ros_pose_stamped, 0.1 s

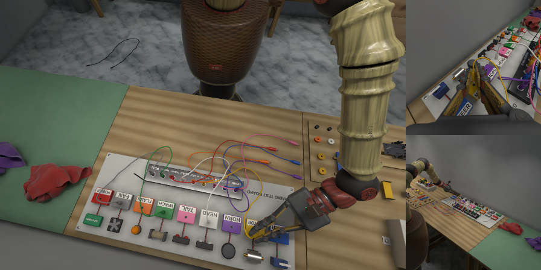R 820 221 84, 55 -67 -50, -77 -63 0, 11. Base. Camera 817 70 680, -41 -9 -91, -18 98 -1
pose: {position: {x: 0.8202, y: 0.2213, z: 0.0837}, orientation: {x: 0.783, y: -0.369, z: 0.451, w: 0.215}}
gripper: {position: 0.0108}
base: {forward: 0.0000, left: 0.0000, turn_left: 0.000}

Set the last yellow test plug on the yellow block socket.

pose: {position: {x: 0.8200, y: 0.2216, z: 0.0803}, orientation: {x: 0.784, y: -0.369, z: 0.451, w: 0.215}}
gripper: {position: 0.0000}
